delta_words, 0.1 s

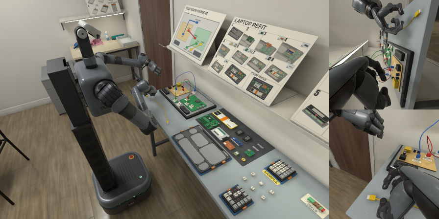R -181 843 1280, -36 86 36, 81 10 58, 10, tips 18 28 107, 26 65 109, 6 44 75, -13 40 67. L -74 763 1471, 77 64 5, -21 19 96, 5, tips 17 -31 108, 25 -61 109, 6 -44 75, -13 -40 67. Base. Camera 877, -4 62 78, 100 6 0

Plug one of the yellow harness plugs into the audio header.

R left 16 down 16 away 15 tipaway 0 close 1t500500500i500500500m500500500r500500500 L right 0 close 1t500500500i500500500m500500500r500500500 B500500500
